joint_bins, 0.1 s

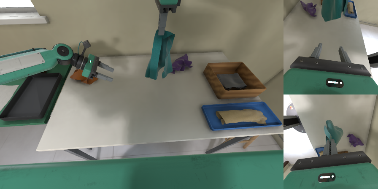R joints 121 27 -99 92 -62 95 -27, 569 -95 371, 0 0 -100, 100 1 0, 3. L joints 86 55 -95 105 132 -45 -62, 573 130 162, 1 -82 -58, -100 -1 0, 58. Torso joints 573. Head -3 53. Camera 130 -3 576, 60 -3 -80, -5 -100 0

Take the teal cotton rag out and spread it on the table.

128 128 128 128 128 128 128 1 128 128 128 128 128 128 128 135 128 128 128
